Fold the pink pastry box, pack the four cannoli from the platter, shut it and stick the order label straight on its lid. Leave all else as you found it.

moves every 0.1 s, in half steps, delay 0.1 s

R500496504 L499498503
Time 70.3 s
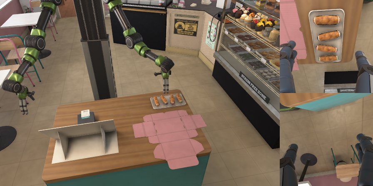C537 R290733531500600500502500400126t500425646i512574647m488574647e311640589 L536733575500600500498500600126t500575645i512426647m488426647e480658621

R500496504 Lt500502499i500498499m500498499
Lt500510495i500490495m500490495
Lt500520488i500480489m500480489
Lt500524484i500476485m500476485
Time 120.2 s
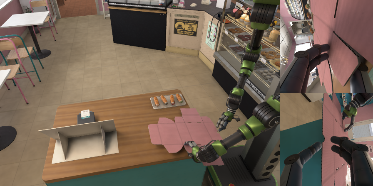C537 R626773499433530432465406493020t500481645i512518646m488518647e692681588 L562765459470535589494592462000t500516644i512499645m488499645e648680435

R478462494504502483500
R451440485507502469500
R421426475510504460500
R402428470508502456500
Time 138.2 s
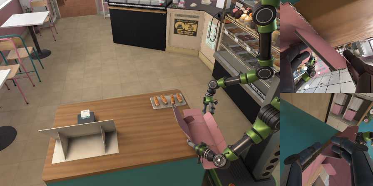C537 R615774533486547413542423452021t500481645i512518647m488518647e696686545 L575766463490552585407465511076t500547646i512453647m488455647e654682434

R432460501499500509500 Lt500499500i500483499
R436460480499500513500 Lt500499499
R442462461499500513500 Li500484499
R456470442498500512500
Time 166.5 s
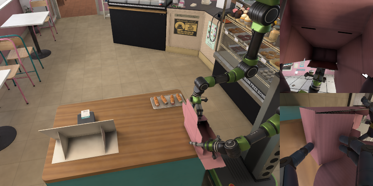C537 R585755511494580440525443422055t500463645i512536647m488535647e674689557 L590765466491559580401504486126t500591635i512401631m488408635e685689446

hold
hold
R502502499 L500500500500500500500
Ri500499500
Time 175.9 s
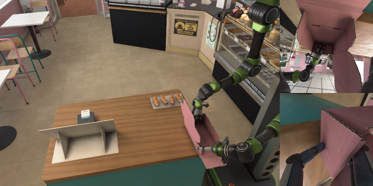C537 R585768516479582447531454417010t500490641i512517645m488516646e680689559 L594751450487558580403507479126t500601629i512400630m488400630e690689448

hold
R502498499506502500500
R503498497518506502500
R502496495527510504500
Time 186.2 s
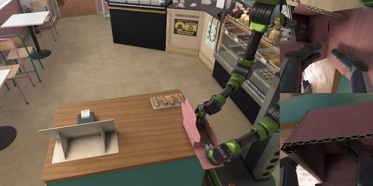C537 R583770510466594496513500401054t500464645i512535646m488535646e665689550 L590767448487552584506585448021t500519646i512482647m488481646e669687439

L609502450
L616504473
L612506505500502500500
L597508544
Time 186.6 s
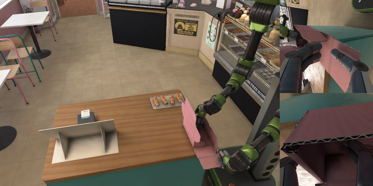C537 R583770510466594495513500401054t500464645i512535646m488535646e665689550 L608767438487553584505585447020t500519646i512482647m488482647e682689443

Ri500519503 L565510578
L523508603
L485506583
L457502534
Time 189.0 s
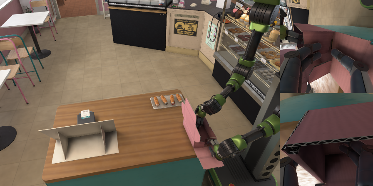C537 R583771511466594496513500401055t500464645i512536646m488535646e665689550 L598768458487552584504585448021t500519646i512481647m488482647e680689444

hold
hold
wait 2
L497502499
hold
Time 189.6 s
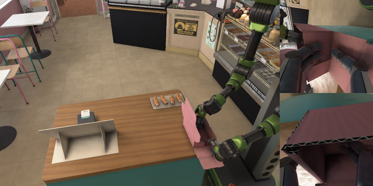C537 R583770511466594496513500401055t500464645i512536646m488535646e665689550 L598768457487552584504585448020t500519646i512482647m488482647e680689444

Ri500520503
L497500499
hold
Ri500519503
L502500493t500504500i500497500m500496500
L511494463t500512500i500488500m500488500
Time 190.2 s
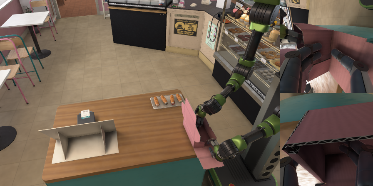C537 R583770511466594496513500401055t500464645i512536646m488535646e665689550 L598768457487552584504585448020t500519646i512482647m488482647e679689444

L523488428t500517500i500483500m500483500
L538482405500498500500
L552480402502494499500t500511500
L565484408507484502500t500508500
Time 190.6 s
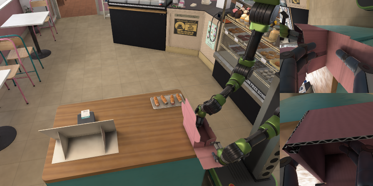C537 R583770511466594495513500401055t500464645i512536647m488535646e665689550 L601766448486552584504585448048t500532646i512467647m488468647e680689443

Ri500520502 L572488416513474501500t500503500
L573500428518468502500t500499500
L567514441518466502500
L549540461519464503500
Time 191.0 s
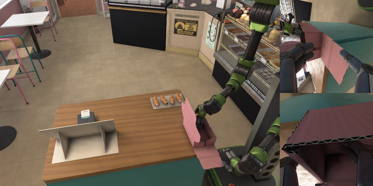C537 R584770511466594495513500401054t500464645i512535647m488535646e665689550 L612763432475547585510588454057t500539646i512465647m488465647e685689445

L532558477518466502500
L516550492513476501500
hold
hold
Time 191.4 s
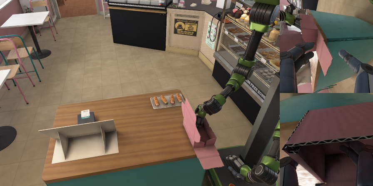C537 R584770511466594496513500401054t500464645i512535646m488535646e665689550 L619770427459538583516592465056t500537646i512464647m488465647e686689444

Ri500521502
hold
L497500503
L484500515
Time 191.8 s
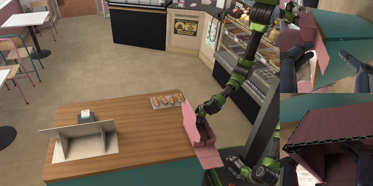C537 R583770511466594496513500401055t500464645i512536647m488535646e665689550 L619772427457537582516593467056t500537646i512464647m488465647e686689444

L471502531
L463502543
L461500548
L459500548
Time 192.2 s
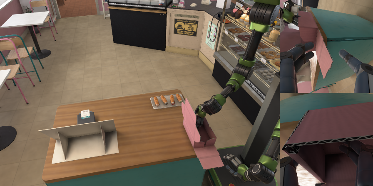C537 R583770511466594496513500401055t500464645i512535647m488535646e665689550 L616772431457537582517593467056t500537646i512464647m488465647e686689445

L459494544
L467468530500502500500
L471438514500504500500
L469416508500512500500
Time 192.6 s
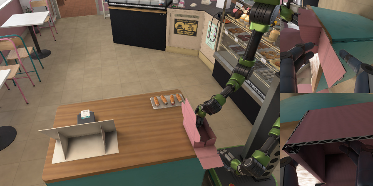C537 R583770511466594496513500401055t500464645i512536646m488535646e665689550 L609770439457537582517593467056t500537646i512464647m488465647e687689446

L461410511500520500500
L459410522500524500500t500499500
Ri500521502 L459412533500526500500
L463418549503526501500t500498500
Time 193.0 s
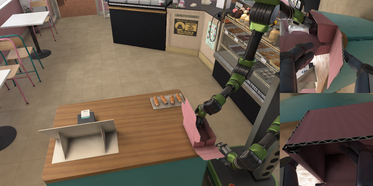C537 R583770511466594496513500401055t500464645i512536646m488535646e665689550 L603755441465538586514593465057t500538646i512464647m488465647e687690446

L463426560503526501500
L464438572503522501500t500497500
L465450580502518499500
L471466589502514499500
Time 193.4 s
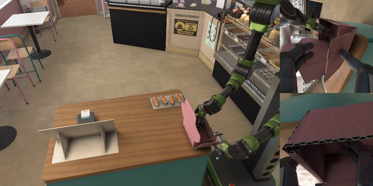C537 R583770511466594496513500401055t500464645i512536646m488535646e665689550 L597742451478538590508593463056t500538646i512464647m488465647e684689445

L477482593500508500500t500498499
L480504596496504500500
L485524592491502499500
L488550580487500499500
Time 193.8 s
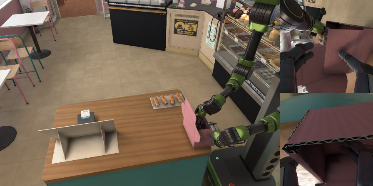C537 R583770511466594496513500401055t500464645i512536647m488535646e665689550 L593738466484539591506592462055t500536645i512464647m488465647e683689445

L492568561486500497500
L495556536488500498500
L495526510496500500500t500502501
L499480477505502507500t500503501
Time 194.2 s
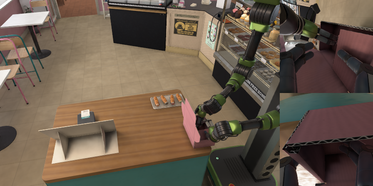C537 R583770511466594496513500401055t500464645i512536647m488535646e665689550 L592747478485546588507589455052t500533645i512464647m488464647e682689446

L500446446517506510500t500505501
L505434414525506514500
L509442393530506512500t500504501
L516470382533504508500
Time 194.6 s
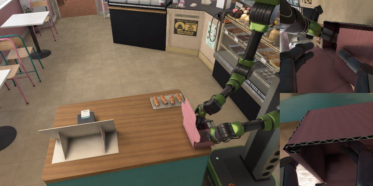C537 R583770511466594495513500401055t500464645i512536646m488535646e665689550 L592742473485542590503591458054t500535645i512464647m488464647e683689445

L515494376535502508500t500502500
L518522377535502506500
L517544384530502505500
L512572405525502503500t500499500
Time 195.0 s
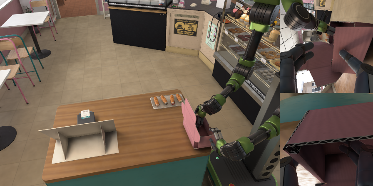C537 R583770511466594495513500401055t500464645i512536646m488535646e665689550 L594737453485523596497597477057t500538646i512464647m488464647e677689440

L509594434519502503500t500498500
L503600486
L498592533500500500500
L491564564495500498500
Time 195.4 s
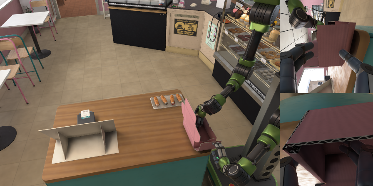C537 R583770511466594496513500401055t500464645i512536646m488535646e665689550 L596749438486507599494600492056t500537646i512464647m488464647e663684428

L486532574490500497500
Ri500521501 L486498572480498497500
L488476567468498495500
L491466564463496493500
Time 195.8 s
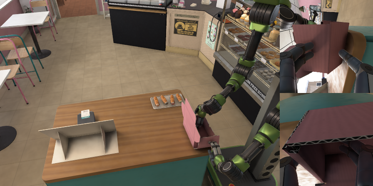C537 R583770511466594496513500401055t500464645i512536646m488535646e665689550 L594759449486511598495599488055t500537646i512464647m488464647e663685432

Ri500521502 L492470561465498492500
L495480552463498493500
L494486539462498496500
L494490528460496496500
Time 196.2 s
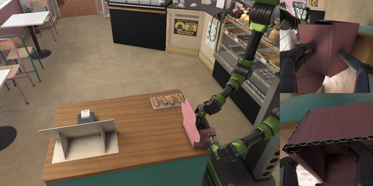C537 R583771511466594496513500401055t500464645i512536646m488535646e665689550 L593755460486534593500594466056t500537646i512464647m488464647e676689442

L494494522458496497500
L494496517456496498500
L495498515456498498500
L495500515458498497500t500498499
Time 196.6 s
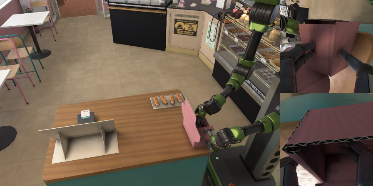C537 R583771511466594496513500401055t500464645i512536646m488535646e665689550 L592754464485557581503582443056t500538646i512464647m488464647e682689445

Ri500520503 L495502515457498495500i500500499
L495508515457496495500
L496512512457496493500
L498518512457496493500
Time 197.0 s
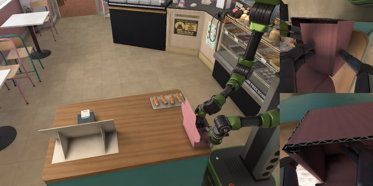C537 R583770511466594496513500401055t500464645i512536646m488535646e665689550 L591755466486576563505565424055t500537645i512465646m488464647e684689446

L498524512458496493500
L499530509457496495500i500500501
L500532504459496499500
L500522500470498501500
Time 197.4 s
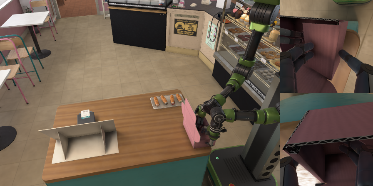C537 R583770511466594496513500401055t500464645i512536646m488535646e665689550 L591759467487590542509543410055t500536645i512464646m488464647e681689447

L500512500t500500501
Lt500501501
hold
Li500501500
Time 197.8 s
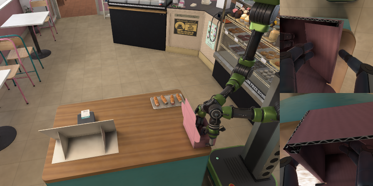C537 R583770511466594495513500401055t500464645i512536647m488535646e665689550 L591761467487595530510531405055t500536646i512464647m488464647e680689448

L499504498t500495500m500504500
Ri500520502 L499512496i500501500m500505500
L499522496t500495500i500501500m500505500
L500526494t500494500i500500499m500501500
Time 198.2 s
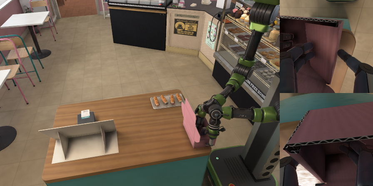C537 R583770511466594495513500401055t500464645i512536647m488535646e665689550 L591762467487595530510531406051t500533646i512464647m488467647e680689448

Ri500519502 L500526494t500499500i500501500
L500524494t500495498i500505499m500505499
L500520494i500505500
L502518493t500495499i500505500m500506499
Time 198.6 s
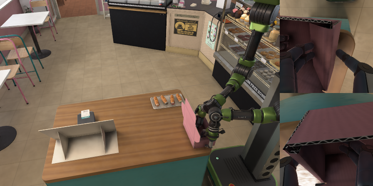C537 R583770511466594495513500401055t500464645i512536646m488535646e665689550 L591766466487595530510531406047t500530646i512465646m488467647e679689448

L501516491t500496500
L502514488t500496500i500503500m500504500
L502512488t500496500i500505500m500505500
L502510488t500495499i500505500m500506500
